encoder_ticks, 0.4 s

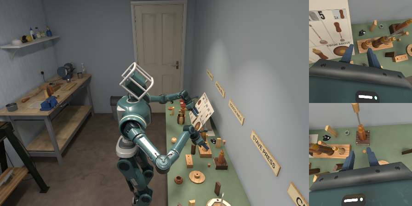R joints 61 47 -58 113 -133 77 45, 552 -178 199, 64 15 -76, 22 -98 0, 37. L joints 58 46 -42 111 -123 85 27, 544 197 245, 57 -22 -79, -37 -93 0, 42. Torso joints 462. Base. Camera 254 -1254 1076, -5 89 -45, 100 4 -2
2744,2583,1387,3331,535,2921,2558,37,2705,2571,1569,3315,654,3019,2354,42,462,0,0,2048

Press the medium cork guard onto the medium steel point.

2670,2552,1328,3220,462,2818,2555,37,2664,2721,1660,3272,800,2964,2187,42,461,0,0,2048
